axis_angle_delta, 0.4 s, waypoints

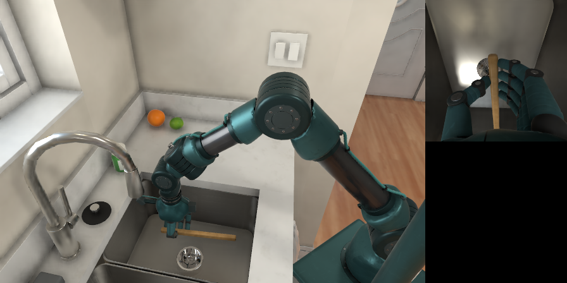R 432 422 822, 0 0 -100, 75 -66 0, 10, tips 0 -18 144, 35 10 146, 12 10 146, -12 10 146, -35 10 147. Camera -124 633 1643, 66 -42 -63, -54 -84 -1

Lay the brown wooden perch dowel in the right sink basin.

position: 0.1 -0.1 -8.9; gripper: 0.0; thumb: 0.0 2.1 -0.9; index: 0.0 -1.1 -0.5; middle: 0.0 -0.9 -0.4; ring: 0.0 -0.8 -0.4; little: 0.0 -1.0 -0.4
